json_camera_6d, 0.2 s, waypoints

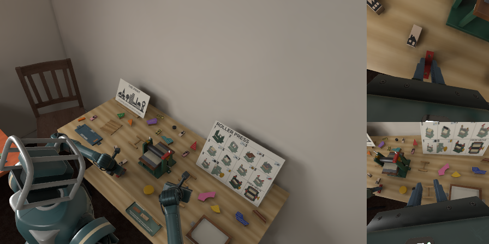R -5 289 1179, 20 7 98, 94 28 -21, 30. L -352 281 1522, 19 42 89, 82 42 -38, 17. Base. Camera 1298, 5 -72 -69
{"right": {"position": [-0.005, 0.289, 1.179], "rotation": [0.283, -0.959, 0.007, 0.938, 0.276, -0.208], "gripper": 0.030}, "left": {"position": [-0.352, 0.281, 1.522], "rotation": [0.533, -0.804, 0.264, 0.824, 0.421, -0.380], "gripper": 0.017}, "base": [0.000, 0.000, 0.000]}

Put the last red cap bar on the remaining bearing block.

{"right": {"position": [-0.005, 0.289, 1.179], "rotation": [0.283, -0.959, 0.007, 0.938, 0.276, -0.208], "gripper": 0.030}, "left": {"position": [-0.353, 0.262, 1.501], "rotation": [0.533, -0.804, 0.263, 0.823, 0.422, -0.380], "gripper": 0.000}, "base": [0.000, 0.000, 0.000]}
